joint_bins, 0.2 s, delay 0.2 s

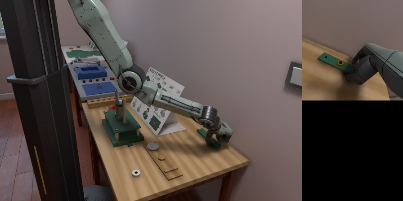R joints 0 24 50 42 -51 -46, 670 141 784, -9 27 -96, 86 50 6, 29, tips 19 22 149, 20 90 150, 8 52 89, -13 48 80. Torso joints 765. Base. Camera 470 -803 1397, -13 91 -40, 99 15 3

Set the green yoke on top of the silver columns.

113 120 144 93 134 155 65 128 128 128 128 128 128 128 128 128 128 128 128 128 128 128 128
